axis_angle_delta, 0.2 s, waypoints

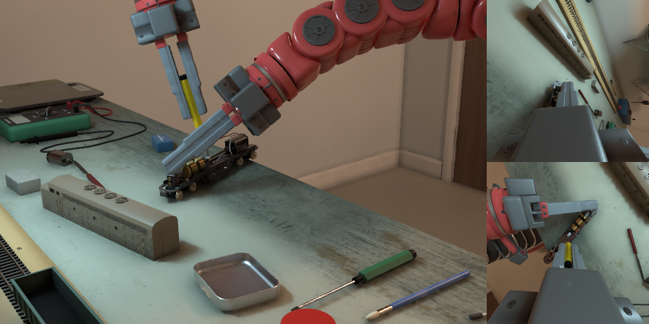R 589 -246 946, -13 27 -95, 82 -51 -26, 10. L 655 -185 899, 79 -23 -57, 43 -45 78, 0. Camera 991 447 1140, -54 -78 -32, -82 58 -3

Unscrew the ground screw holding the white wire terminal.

right position: 0.1 0.0 -0.1; rotation: 0.03 -0.14 0.99 3.0; gripper: 0.1
left position: 0.0 0.0 -0.2; rotation: 0.36 0.93 0.01 0.3
